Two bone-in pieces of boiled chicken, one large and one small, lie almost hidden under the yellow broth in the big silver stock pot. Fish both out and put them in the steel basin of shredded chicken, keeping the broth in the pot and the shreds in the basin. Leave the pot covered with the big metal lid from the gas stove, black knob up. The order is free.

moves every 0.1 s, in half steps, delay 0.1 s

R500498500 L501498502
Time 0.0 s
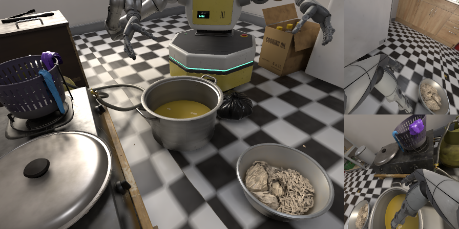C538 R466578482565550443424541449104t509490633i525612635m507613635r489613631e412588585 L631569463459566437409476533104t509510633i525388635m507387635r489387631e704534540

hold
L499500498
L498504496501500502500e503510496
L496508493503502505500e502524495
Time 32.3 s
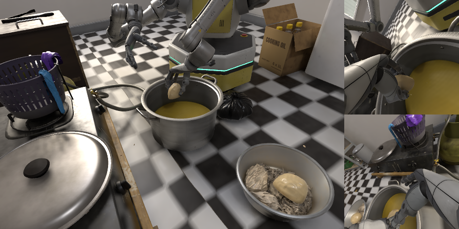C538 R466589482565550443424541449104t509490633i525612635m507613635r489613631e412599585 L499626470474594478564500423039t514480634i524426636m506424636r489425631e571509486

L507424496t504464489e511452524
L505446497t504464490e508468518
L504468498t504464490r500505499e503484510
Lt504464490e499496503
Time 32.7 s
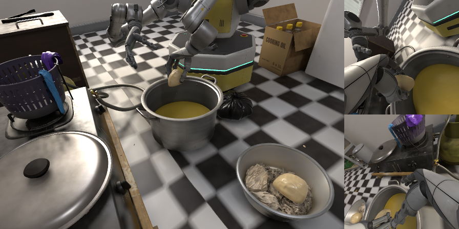C538 R466589482565550443424541449104t509490633i525612635m507613635r489613631e412599585 L501610469474594478564500423039t514480634i524426636m506424636r489425631e574498492

Lt504464489
Lt504464489
Lt504464489
Lt504464490
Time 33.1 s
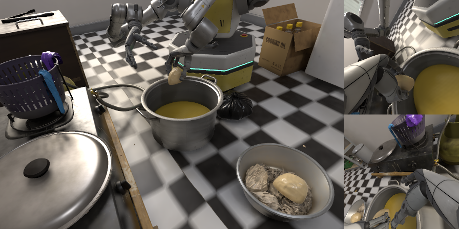C538 R466589482565550443424541449104t509490633i525612635m507613635r489613631e412599585 L501608469474594478564500423039t514480634i524426636m506424636r489425632e574497492

Lt504464490
Lt504464489
Lt504464489
Lt504464489
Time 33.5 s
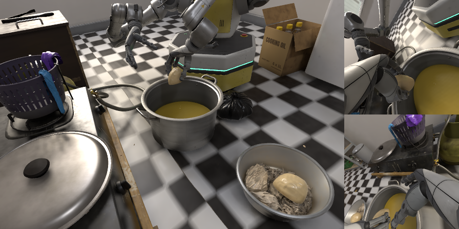C538 R466589482565550443424541449104t509490633i525612635m507613635r489613631e412599585 L501608469474594478564500423039t514480634i524426636m506424636r489425632e574497492

Lt504464490
Lt504464490
Lt504464489
Lt504464489
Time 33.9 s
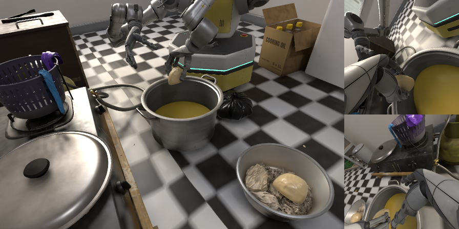C538 R466589482565550443424541449104t509490633i525612635m507613635r489613631e412599585 L501609469474594478564500423039t514480634i524426636m506424636r489425632e574497492

Lt504464489
Lt504464490
Lt504464490
Lt504464489
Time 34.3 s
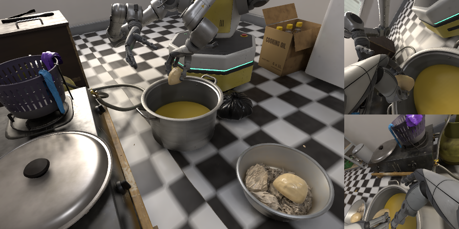C538 R466589482565550443424541449104t509490633i525612635m507613635r489613631e412599585 L501609469474594478564500423039t514480634i524426636m506424636r489425632e574497492

Lt504464489
Lt503464489
Lt503464490
Lt503464490
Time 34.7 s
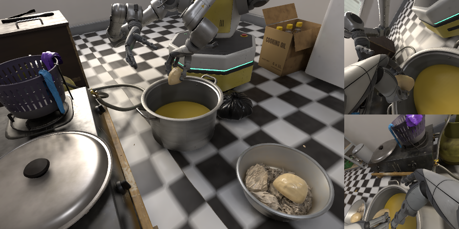C538 R466589482565550443424541449104t509490633i525612635m507613635r489613631e412599585 L501609469474594478564500423039t514480634i524426636m506424636r489425632e574497492

Lt503464489
Lt503464489
Lt503464489
Lt503464490
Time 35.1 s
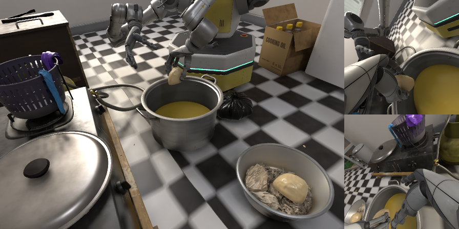C538 R466589482565550443424541449104t509490633i525612635m507613635r489613631e412599585 L501608469474594478564500423039t514480634i524426636m506424636r489425632e574497492

Lt503464490
Lt503464489
Lt503464489
Lt503464489
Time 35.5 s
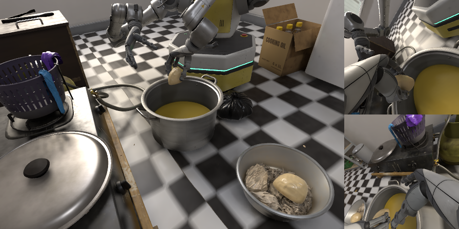C538 R466589482565550443424541449104t509490633i525612635m507613635r489613631e412599585 L501609469474594478564500423039t514480634i524426636m506424636r489425632e574497492

Lt503464490
Lt503464490
Lt503464489
Lt503464489
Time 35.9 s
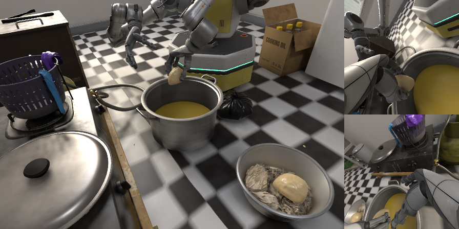C538 R466589482565550443424541449104t509490633i525612635m507613635r489613631e412599585 L501609469474594478564500423039t514480634i524426636m506424636r489425632e574497492

Lt503464489
L504496498501498502500t503464489
L514496483499494503500t503464489
L527498467500486504500t503464490
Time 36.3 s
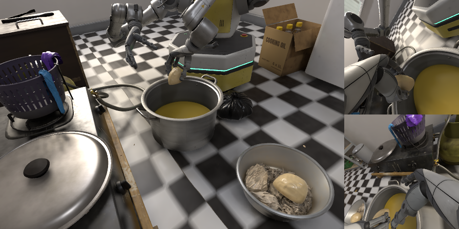C538 R466589482565550443424541449104t509490633i525612635m507613635r489613631e412599585 L501608469474594478564500423039t514480634i524426636m506424636r489425632e574497492

L542500447499478507500t503464490
L553500430499472510500t503464489
L562498418499468510500t503464489
L567500413501466511500t503464489
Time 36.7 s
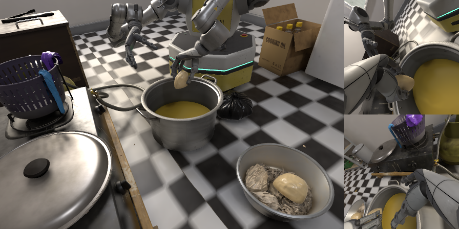C538 R466589482565550443424541449104t509490633i525612635m507613635r489613631e412599585 L509609458473593474575503433039t514480634i524426636m506424636r489425632e584498487

L566500412500466512500t503464490
L567500413499466510500t503464490
L567498413499466510500t503464489
L567498413500466512500t503464489
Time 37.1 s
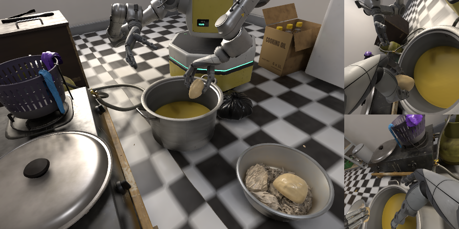C538 R466589482565550443424541449104t509490633i525612635m507613635r489613631e412599585 L522609440473591468588509454039t514480634i524426636m506424636r489425632e599502482

L566502412500464512500t503464489
L567504413499464510500t503464489
L567506413499464510500t503464489e541534484
L565510414500466512500t503464490
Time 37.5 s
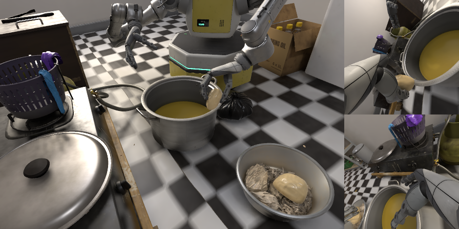C538 R466589482565550443424541449104t509490633i525612635m507613635r489613631e412599585 L536610421476589461596516477039t514480634i524426636m506424636r489425632e611508478

L565516414500466512500t503464490
L566522416499464510500t503464489
L565526419497464511500t503464489
L563530420497464511500t503464489
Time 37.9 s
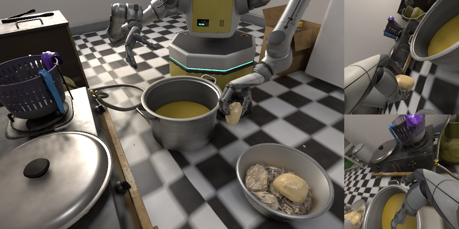C538 R466589482565550443424541449104t509490633i525612635m507613635r489613631e412599585 L550613402480588456597524502039t514480634i524426636m506424636r489425632e619517475

L565534419499466510500t503464489
L561534421500466512500t503464489
L561540423498466513500t503464489
L557548425497468511500t503464489
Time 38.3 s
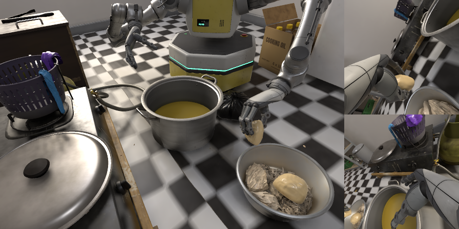C538 R466589482565550443424541449104t509490633i525612635m507613635r489613631e412599585 L563621385485586452592531526039t514480634i524426636m506424636r489425632e625529472

L548558437498472508500t503464489
L536564453498476508500t503464489
L522576470497486504500t503464489
L510584485t503464489
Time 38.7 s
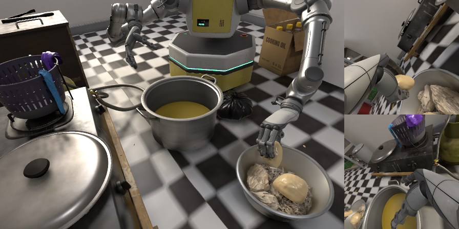C538 R466589482565550443424541449104t509490633i525612635m507613635r489613631e412599585 L574633372489585449582536544039t514480634i524426636m506424636r489425632e625546469

L500584496t503464489
L498578501t503464489
L495564503498500501500t503464489
L496550502t503464489
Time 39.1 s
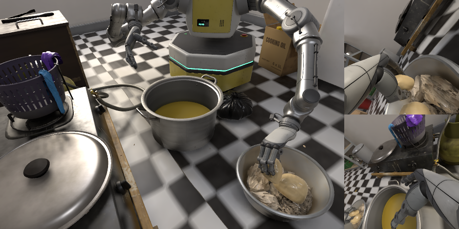C538 R466589482565550443424541449104t509490633i525612635m507613635r489613631e412599585 L576650369490585449581537546039t514480634i524426636m506424636r489425632e620563469

L498536501t503464489
L498528501t503464489
L499516503t503464489
Lt503464489
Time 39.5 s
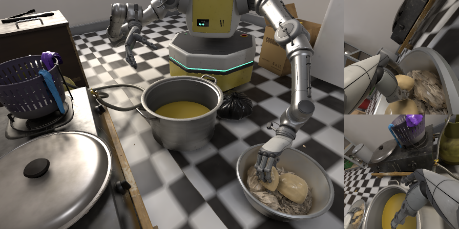C538 R466589482565550443424541449104t509490633i525612635m507613635r489613631e412599585 L575659369490585448581537546039t514480634i524426636m506424636r489425632e616573470

Lt503464489
Lt503464489
Lt503464489
Lt503464489
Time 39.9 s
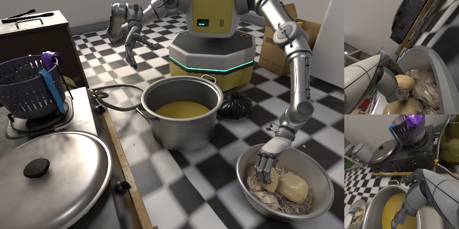C538 R466589482565550443424541449104t509490633i525612635m507613635r489613631e412599585 L575660369490585448581537546039t514480634i524426636m506424636r489425632e616574471

Lt503464489
Lt503464489
Lt503464489
Lt503464489
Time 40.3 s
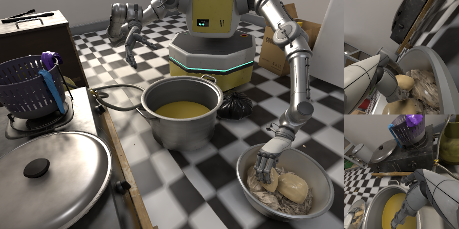C538 R466589482565550443424541449104t509490633i525612635m507613635r489613631e412599585 L575660369490585448581537546039t514480634i524426636m506424636r489425632e616574471

Lt503464489
Lt503464489
Lt503464489
Lt503464489
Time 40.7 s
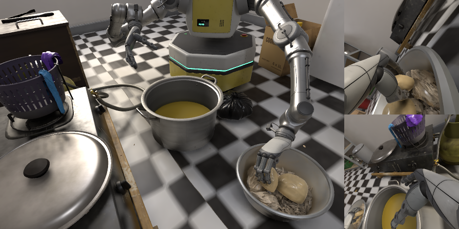C538 R466589482565550443424541449104t509490633i525612635m507613635r489613631e412599585 L575660369490585448581537546039t514480634i524426636m506424636r489425632e616574471

Lt503464489
Lt503464489
Lt503464489
Lt502471493i499517495m500511497
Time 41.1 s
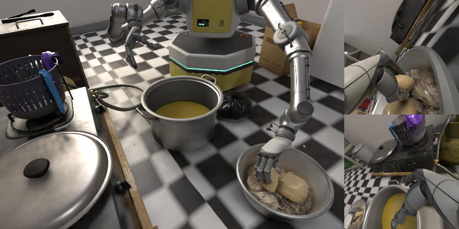C538 R466589482565550443424541449104t509490633i525612635m507613635r489613631e412599585 L575660369490585448581537546039t514480634i524426636m506424636r489425632e616574471

Lt501489498i500507498m500504499r500502500
L500498500t500501500i500499500m500499500r500499500
hold
Lt500499500i499499500m500499500r500499500
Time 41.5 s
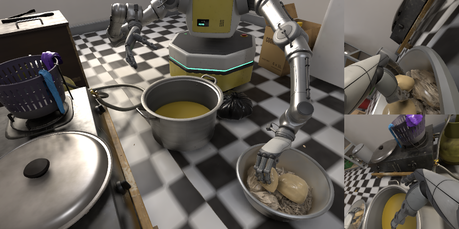C538 R466589482565550443424541449104t509490633i525612635m507613635r489613631e412599585 L575660369490585448581537546042t513483634i525426636m506424636r489425632e616574471

Lt500499500i499499500m500499500r500499500
Lt500500499i500497500m500498500r500497500
Lt500502499i500493499m500494499r500493499
Lt499504500i501490500m500491499r500490499
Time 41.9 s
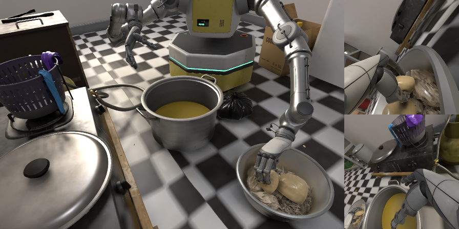C538 R466589482565550443424541449104t509490633i525612635m507613635r489613631e412599585 L575660369490585448581537546047t513485634i524423636m506421636r488422632e616574471

Lt499507500i501489500m500490499r500489500
Lt499506500i500491500m500492500r500491500
Lt500503500r500495500
Lt500499500i500498500
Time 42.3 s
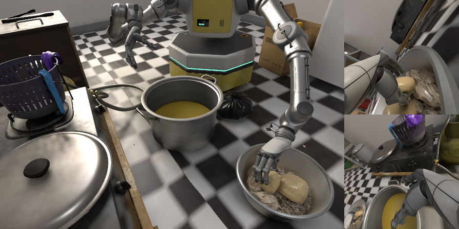C538 R466589482565550443424541449104t509490633i525612635m507613635r489613631e412599585 L575660369490585448581537546065t512491634i525411636m506410635r488409631e616574471

hold
hold
hold
hold
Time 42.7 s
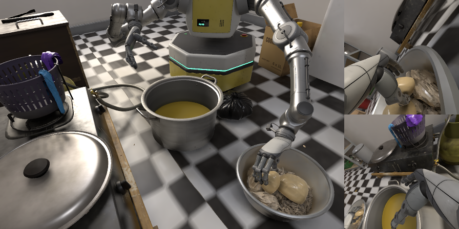C538 R466589482565550443424541449104t509490633i525612635m507613635r489613631e412599585 L575660369490585448581537546066t512490634i525408636m506408635r488408631e616574471

hold
hold
hold
L499494503
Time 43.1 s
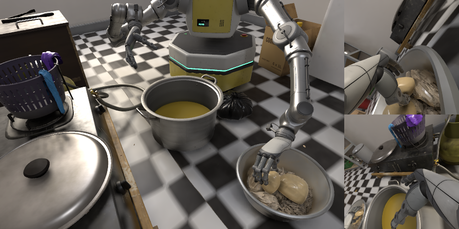C538 R466589482565550443424541449104t509490633i525612635m507613635r489613631e412599585 L575660369490585448581537546066t512490634i525408636m506408635r488408631e616574471

L499480503
L500460500
L502438499
L501426502
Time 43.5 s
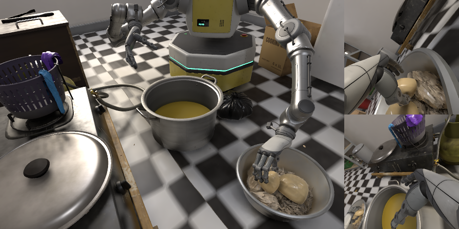C538 R466589482565550443424541449104t509490633i525612635m507613635r489613631e412599585 L575657369490585448581537546066t512491634i525408636m506408635r488408631e618570470

L502416504
L505414504500500500500
L508414507
L514414513
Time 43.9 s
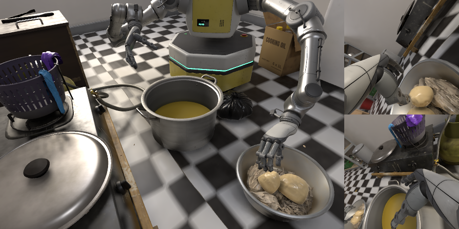C538 R466589482565550443424541449104t509490633i525612635m507613635r489613631e412599585 L575641370490585447581538546066t512490634i525408636m506408635r488408631e625554469

L522412520
L531410524
L532416526
L530428525
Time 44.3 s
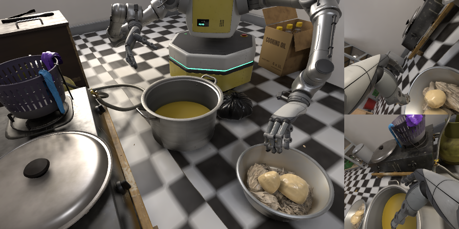C538 R466589482565550443424541449104t509490633i525612635m507613635r489613631e412599585 L580623373490584447581538545066t512490634i525408636m506408635r488408631e633537472

L522448520
L516464512
L508482507
hold
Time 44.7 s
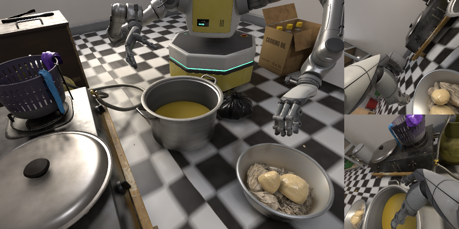C538 R466589482565550443424541449104t509490633i525612635m507613635r489613631e412599585 L584611377490584447581538545066t512490634i525408636m506408635r488408631e639526476

L501498502
hold
hold
hold
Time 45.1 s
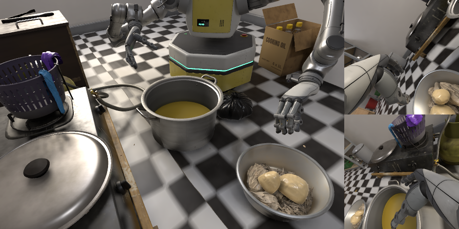C538 R466589482565550443424541449104t509490633i525612635m507613635r489613631e412599585 L585610377490585448581537546066t512490634i525408636m506408635r488408631e639525476

hold
Rt501506500i501507497m500513497r498514495
Rt502512502i500506498m499514497r496513495
Rt503520502i500506497m498514496r495513495
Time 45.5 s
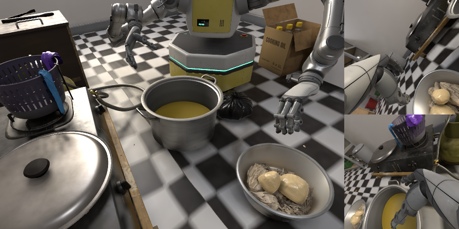C538 R466589482565550443424541449104t509492634i525614634m507616635r488617630e412599585 L585610377490585448581537546066t512490634i525408636m506408635r488408631e639525476

Rt503521501i500506497m498514495r496513494
Rt503517500i501506497m499514494r498513493
Rt502512499i501509496m500513494r499512492
Ri501509495m500513492r499512491
